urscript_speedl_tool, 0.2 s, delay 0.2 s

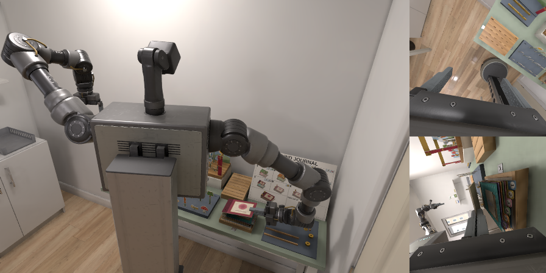R 262 904 989, -90 18 40, 16 98 -7, 1. L -557 505 1193, 0 100 0, 100 0 -8, 110. Base. Camera 1797, 1 45 89, 100 -3 0

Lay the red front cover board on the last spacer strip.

speedl(in_tool([-0.006, 0.013, 0.003, 0.03, 0.00, 0.02]), a=5) # right
rq_move(255) # right
speedl(in_tool([0.000, 0.000, 0.000, 0.00, 0.00, 0.00]), a=5) # left
rq_move(0) # left
set_base([0.000, 0.000, 0.00])
